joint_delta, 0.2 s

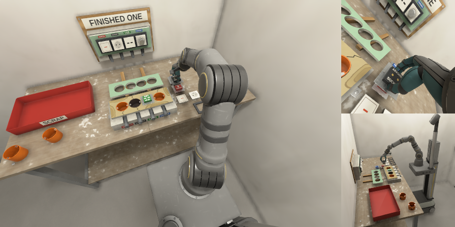R joints 26 22 11 96 12 27 -25, 567 -103 130, 0 0 -100, 100 -1 0, 38, tips 13 13 104, 20 64 106, 6 64 106. Torso joints 530. Base. Camera 7 134 641, 54 -19 -82, -34 -94 0

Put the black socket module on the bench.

R593580531407521533408485t502524494i498487498m499487497
